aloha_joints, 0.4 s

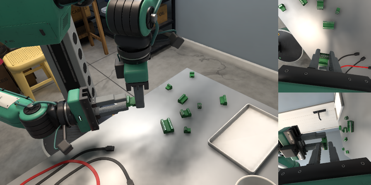R joints 63 -18 -74 50 -36 37 2, 549 424 114, -19 98 0, -1 0 -100, 21. L joints -37 120 26 101 113 -71 -65, 544 468 119, -1 -4 -100, 100 5 -1, 25. Torso joints 575. Camera 939 515 473, -76 -9 -64, -2 99 -12
[-0.647, 2.091, 0.447, 1.756, 1.976, -1.243, -1.133, 0.23, 1.103, -0.316, -1.283, 0.868, -0.630, 0.651, 0.026, 0.19, 0.575]

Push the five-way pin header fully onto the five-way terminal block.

[-0.780, 2.134, 0.581, 1.671, 1.985, -1.284, -1.864, 0.00, 1.103, -0.315, -1.284, 0.869, -0.631, 0.650, 0.027, 0.19, 0.575]
